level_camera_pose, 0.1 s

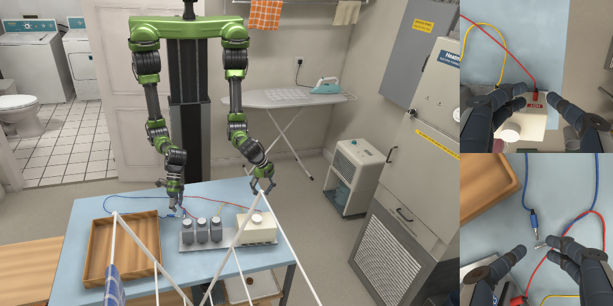R -210 952 994, 3 100 2, 16 -3 99, 26, tips 0 -22 146, 12 21 147, -12 21 146. L 176 882 1022, 1 99 -11, 99 0 13, 26, tips 0 23 146, 12 -21 147, -12 -21 146. Base. Camera 1889, 2 55 83, 100 -4 0
R447738498503600502516497599026t500500500i500500500m500500500 L544720505501599489599500513026t500500500i500500500m500500500 B500500500

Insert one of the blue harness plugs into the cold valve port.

R444741500500600500510500599026t500499500m500501500 L544720505501599490599500513026
